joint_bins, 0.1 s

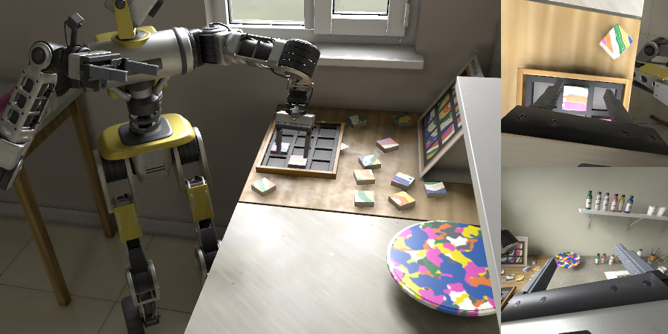R joints 64 31 -24 130 -121 68 9, 432 -43 532, 65 76 -7, 74 -60 31, 110. L joints 98 25 128 131 106 75 163, 160 406 67, 28 -24 -93, -65 -76 0, 76. Torso joints 418. Base. Camera 1419 -150 946, -79 26 -56, 35 94 -6

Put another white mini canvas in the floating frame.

128 128 128 128 128 128 128 255 131 115 133 135 132 123 120 177 128 128 128 128
